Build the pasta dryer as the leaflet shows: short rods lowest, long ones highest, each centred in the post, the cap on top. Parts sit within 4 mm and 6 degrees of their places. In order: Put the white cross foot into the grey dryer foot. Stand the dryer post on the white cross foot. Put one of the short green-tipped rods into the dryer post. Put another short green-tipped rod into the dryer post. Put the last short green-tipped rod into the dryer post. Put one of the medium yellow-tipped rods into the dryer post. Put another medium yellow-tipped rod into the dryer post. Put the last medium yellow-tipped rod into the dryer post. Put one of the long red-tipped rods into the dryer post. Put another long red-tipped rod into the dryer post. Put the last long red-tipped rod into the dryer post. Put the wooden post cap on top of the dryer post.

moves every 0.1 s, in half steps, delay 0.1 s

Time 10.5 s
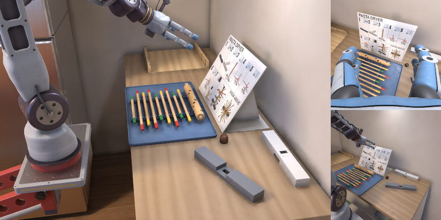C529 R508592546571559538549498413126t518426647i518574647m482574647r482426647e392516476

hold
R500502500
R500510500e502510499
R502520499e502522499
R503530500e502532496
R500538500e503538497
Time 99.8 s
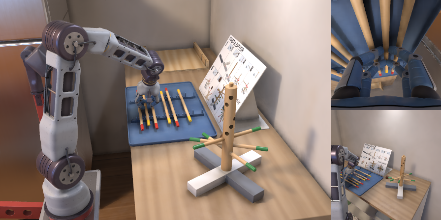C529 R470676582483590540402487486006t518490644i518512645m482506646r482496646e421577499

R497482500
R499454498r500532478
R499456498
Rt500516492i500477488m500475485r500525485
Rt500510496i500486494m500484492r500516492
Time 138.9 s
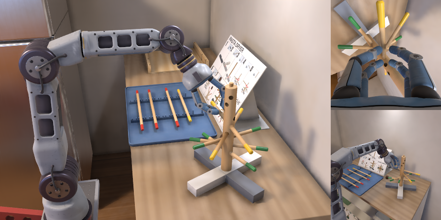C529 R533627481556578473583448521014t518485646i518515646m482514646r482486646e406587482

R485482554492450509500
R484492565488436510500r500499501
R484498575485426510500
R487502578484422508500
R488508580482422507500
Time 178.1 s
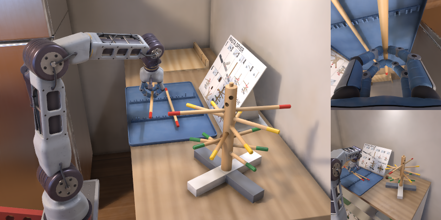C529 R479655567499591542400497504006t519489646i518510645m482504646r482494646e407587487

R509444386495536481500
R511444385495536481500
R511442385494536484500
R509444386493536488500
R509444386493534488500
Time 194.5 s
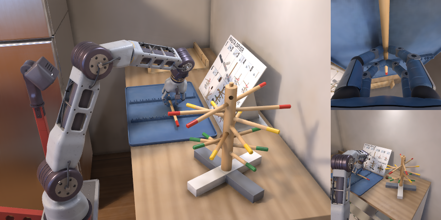C529 R498675586481590540402485486006t519489646i518511646m482505645r482495645e436597508

R500454500r500521488
R500484500
hold
hold
R500488500
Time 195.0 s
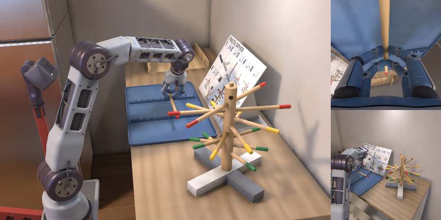C529 R498667585481590540402485487006t519489646i518511646m482505645r482495645e435596507

R502476496500504500500
R505466491502518499500
R510462484500532497500
R515456474500546497500
R522456467499560498500
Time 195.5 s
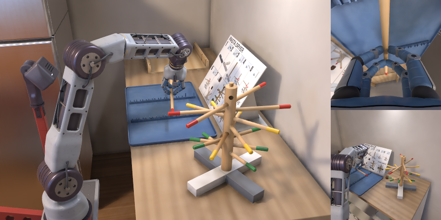C529 R500659583489590542401486503006t519489646i518511646m482505645r482495645e431594504

R525452461499570498500
R527450460500574500500
R527450457501576502500
R530450457501576502500
R531446456504576505500
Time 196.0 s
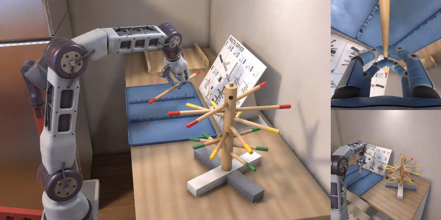C529 R508646572517590540424486564006t519489646i518511646m482505645r482495645e420590495

R533446455507576505500
R533446452508576506500
R534444451511576507500
R534446451514576504500
R533446452514576501500
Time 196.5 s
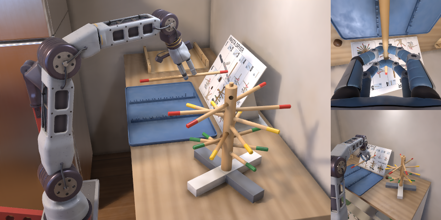C529 R517631559537589527485477596006t519489646i518511646m482505645r482495645e416589492

R530448452513576500500
R531450453514576499500
R530454455515576496500
R530456455513576494500
R533462455512574493500
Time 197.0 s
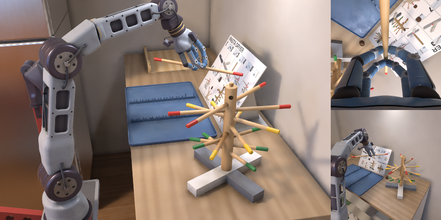C529 R526617545552585507550464579006t519489646i518511646m482505645r482495645e417589492

R538468455509574492500
R541474456508576491500
R544482456507576489500
R545488455505574488500
R544490456503568487500
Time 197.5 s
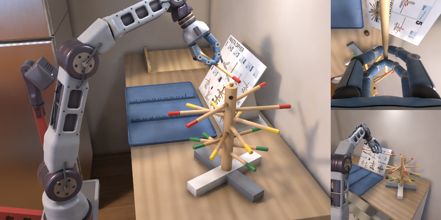C529 R537610532553582476584453526006t519489646i518511646m482505645r482495645e428592499

R538494455500558490500
R528498456498544491500
R516500456498526494500
R504498461500512497500
R500498474499504498500
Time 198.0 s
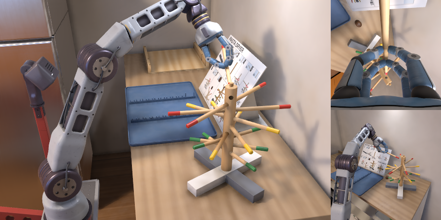C529 R544608519545578456584446490006t519489646i518511646m482505645r482495645e441598505

R501500489
R500502497
hold
hold
hold
R499498496498502501500
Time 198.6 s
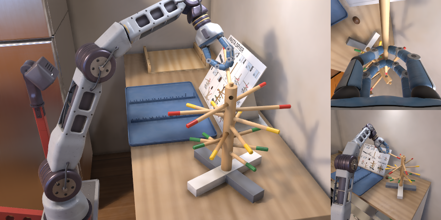C529 R544608516545577455583446490006t519489646i518511646m482505645r482495645e440597503

R498498488497502503500
R497500484497502503500
R497500484
hold
R499498496
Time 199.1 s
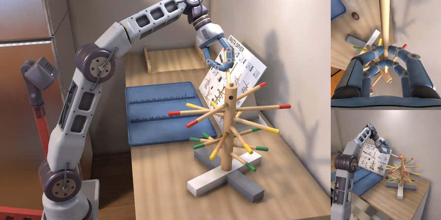C529 R543608513543577453584447490006t519489646i518511646m482505645r482495645e440597503

hold
hold
R499500493
R500502487
R499502483
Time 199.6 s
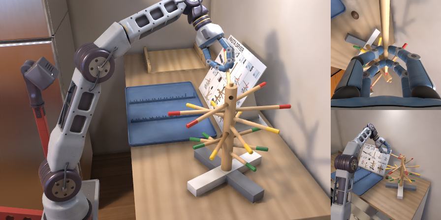C529 R543608512543577453584447490006t519489646i518511646m482505645r482495645e439597502

R499502483
R497500484
R499500486
hold
hold
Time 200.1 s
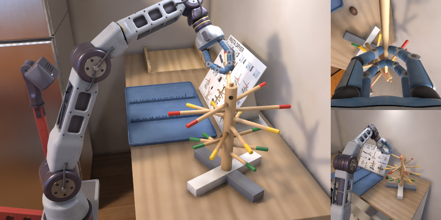C529 R543608508543577454584447490006t519489646i518511646m482505645r482495645e437595500

R499500498
hold
hold
R500500487t500515493i500478489m500480489r500520489
R497500471t500513494i500481491m500483491r500517491
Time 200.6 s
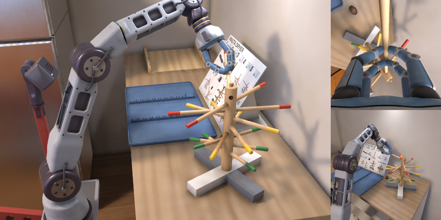C529 R543608507543577453584447490006t519489646i518511646m482505645r482495645e437595499

R495500453t500512495i500483492m500485492r500515492
R493500438t500511495i500484493m500486493r500513493
R492500431t500510496i500485494m500487494r500512494
R491502432i500486494m500488494
R491502432500498500500t499509496i500487495m500489495r500511495
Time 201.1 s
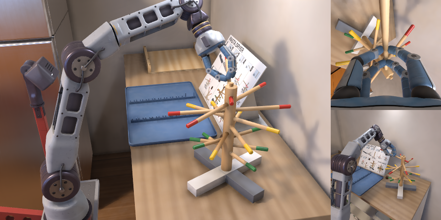C529 R541609492543577454584447490007t519489646i518511646m482505646r482494646e431592493

R492500434
R494500445r500510495
R495500463m500489495
R498500481
hold
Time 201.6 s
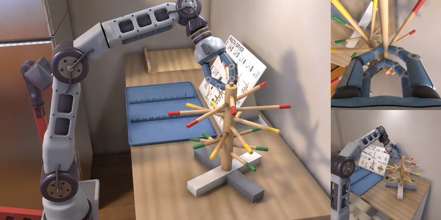C529 R539609479544577454584447491007t518489646i518511646m482505646r482494646e425590487

Ri500488495m500490495
hold
Rt500506498i500491497m500492497r500508497
Rt500502499i500497499m500497499r500503499
R500500503t500499500i500501500m500501500r500499500
hold
R500500503t500499500i500501500r500499500
R502500509m500501500
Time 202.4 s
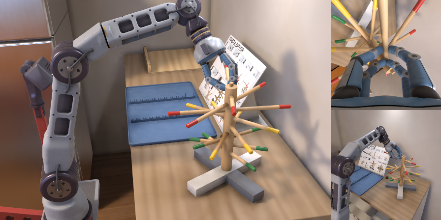C529 R539609479544577454584447491010t518487647i518513647m482507646r482492646e425590487

R502502522t500497500i500503500m500503500r500497500
R503504541t500494500i500506500m500508500r500492500
R506506560i500505500m500510500r500491500
R508508569t500498500i500503500
R508506566
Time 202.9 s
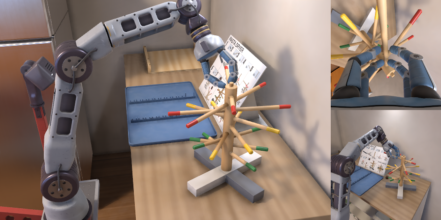C529 R540610487544577454584447491020t518482647i518517647m482513646r482486646e427591490

R505504550
R503504532
R501502514
Rr500499501
hold
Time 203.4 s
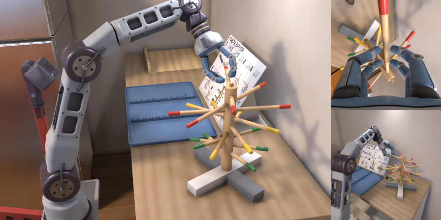C529 R541611499544577454584447491020t518482647i518518647m482518646r482483646e431592494

hold
R502500499t500504500i500496500m500497501r500503500
R502500496503500500500t500506500i500494500m500496501r500506500
Rm500495500
Rt500505500i500494500m500494500r500506500
Rt500504499i500494498m500494498r500505498
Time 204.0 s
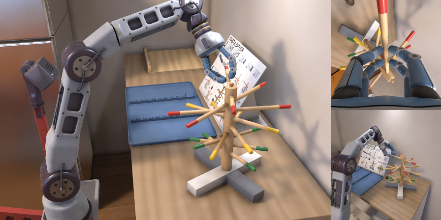C529 R542611498544578455584447490010t518487647i518513647m482514647r482487647e431592494

Rt500507497i500490496m500490496r500509496
R499494493t500509496i500487494m500489495r500511495
R497490484t500508496i500489495m500493496r500507496
R494490468t500509496i500488495m500493497r500507497
R494492455
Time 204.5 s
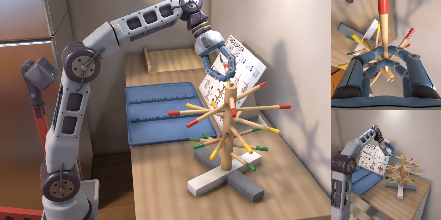C529 R541609496544578455584447490007t518489646i518512647m482506644r482494644e431592493

R495494447t500510496i500486494m500492497r500507497
R495500447r500508497
R495502460
R495500473
hold
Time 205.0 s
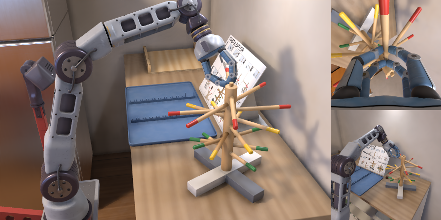C529 R540609484544578455584447490007t518489646i518512647m482506644r482494644e427591489

R501500494
Rt500509497i500487495m500493497r500507497
hold
Rt500506497i500491496m500495498r500505498
R498498501t500502499i500497499m500498500r500502500
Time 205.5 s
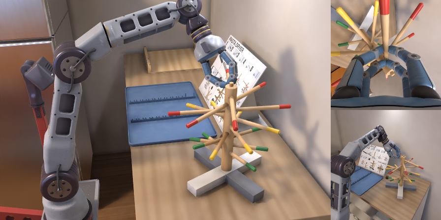C529 R540609482544578455584447490007t518489647i518512647m482506644r482494644e426590488

Rt500500499i500500499m500501500r500499500
Rt500499500i500501500
hold
Rt500499500i500501500m500501500r500499500
Rt500497500i500503500m500503500r500497500
Rt500494500i500505500m500507501r500493501
Rt500496500i500504500m500508501r500492501
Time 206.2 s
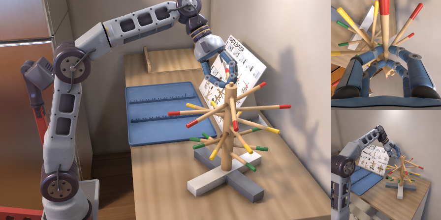C529 R539609482544578455584447490012t518486647i518514647m482508645r482492645e426590488

Rm500507502r500493502
Rm500505501
hold
R498490504t500497500i500503500m500505500r500495500
R496480508t500493500i500507500m500508500r500492500
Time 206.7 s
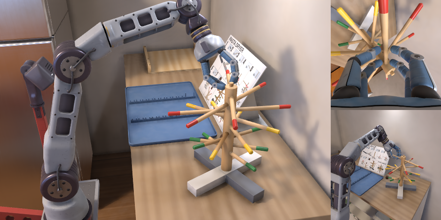C529 R539609482544578455584447490020t518482647i518518647m482517646r482483647e426590488

R493470516500496500500t500490500i500510500m500510500r500489500
R490462526501492502500t500489500i500511500m500512500r500488500
R489470543504480502500t500491500i500510500m500510500r500490500
R492488559507466502500
R491496577504456505500
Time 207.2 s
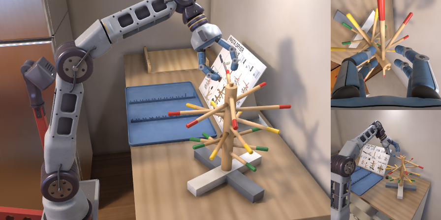C529 R538601489546579459585448496044t518470647i518530647m482530647r482470647e427591490

R494500596498448507500
R496516608493448511500
R501538611488452517500
R507564606483456520500
R510580593478456521500
